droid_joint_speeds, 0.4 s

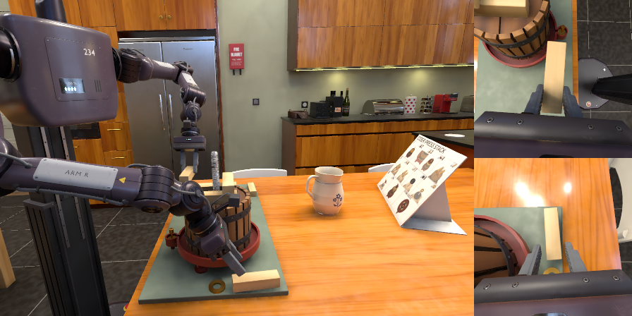R joints 40 17 -56 63 -34 -35 -125, 625 -33 865, 45 28 -85, 52 -85 0, 40. L joints 66 88 -94 134 -46 -8 -121, 326 214 995, 16 -40 -90, -92 -38 1, 31. Torso joints 865. Base. Camera 854 -511 1265, -41 88 -25, 91 41 -3

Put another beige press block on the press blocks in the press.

[0.00, 0.00, 0.00, 0.01, 0.00, 0.00, 0.00, 0.63, 0.25, -0.78, 0.28, -0.24, -0.45, -0.06, 0.72, 1.00, 0.000, 0.000, 0.000, 0.000]
